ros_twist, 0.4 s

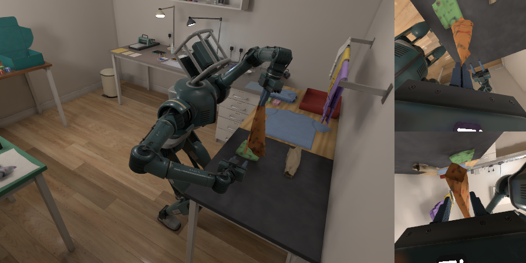R 395 -209 920, 1 98 -20, -100 1 -1, 44. L 394 -42 1141, -12 -12 -98, 74 -68 -1, 2. Base. Camera 579 -985 1592, -38 73 -57, 86 50 6

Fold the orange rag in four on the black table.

right_twist: {linear: {x: -0.003, y: 0.027, z: 0.000}, angular: {x: 0.00, y: 0.00, z: 0.02}}
right_gripper: {position: 0.036}
left_twist: {linear: {x: 0.000, y: 0.000, z: 0.000}, angular: {x: 0.00, y: 0.00, z: 0.00}}
left_gripper: {position: 0.000}
cmd_vel: {linear: {x: 0.000, y: 0.000}, angular: {z: 0.000}}
